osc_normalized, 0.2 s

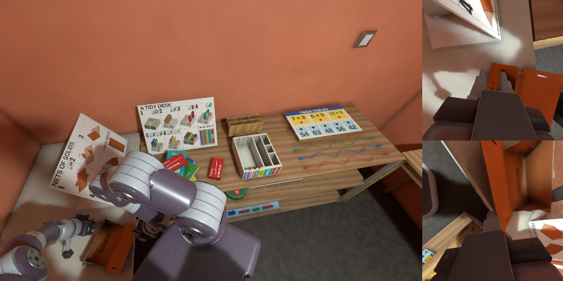R 351 -94 35, 53 32 -79, 78 18 59, 0. L 532 -46 70, 9 -37 -93, -96 -26 1, 31. Base. Camera -24 -68 951, 27 -55 -79, -90 -44 0

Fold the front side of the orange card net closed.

[0.107, 0.028, 0.141, 0.048, -0.075, 0.001, 1.00, 0.000, 0.000, 0.000, 0.000, 0.000, 0.000, 0.33, 0.000, 0.000, 0.000]
